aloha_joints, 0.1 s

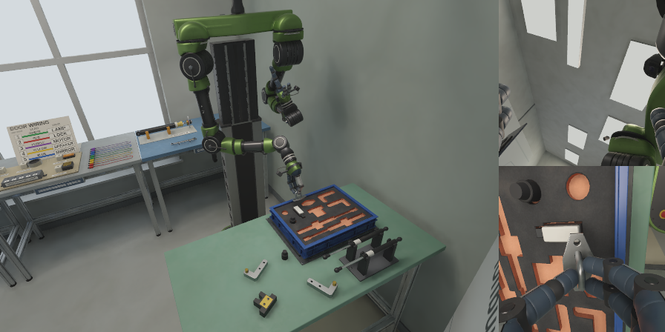R joints -57 -2 98 136 61 61, 410 113 154, 26 8 -96, -96 -10 -27, 3, tips 0 -11 145, 12 9 146, -12 9 147. L joints -3 -49 141 158 -105 1, 182 127 638, 37 -37 85, -92 -9 37, 126, tips 0 75 145, 12 -74 147, -12 -74 147. Torso joints 782. Base. Camera 1339 -395 930, -82 25 -51, 33 94 -7
[-0.056, -0.861, 2.459, 2.760, -1.837, 0.025, 1.00, 0.000, 0.075, 0.145, 0.012, -0.074, 0.147, -0.012, -0.074, 0.147, -0.987, -0.031, 1.718, 2.367, 1.066, 1.056, 0.02, 0.000, -0.011, 0.145, 0.012, 0.009, 0.146, -0.012, 0.009, 0.147, 0.782, 0.000, 0.000, 0.000]

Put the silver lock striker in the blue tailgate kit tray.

[-0.056, -0.861, 2.459, 2.760, -1.838, 0.025, 1.00, 0.000, 0.075, 0.145, 0.012, -0.074, 0.147, -0.012, -0.074, 0.147, -0.970, 0.146, 1.546, 2.544, 1.181, 0.948, 0.00, 0.000, -0.003, 0.142, 0.012, 0.004, 0.144, -0.012, 0.002, 0.144, 0.782, 0.000, 0.000, 0.000]
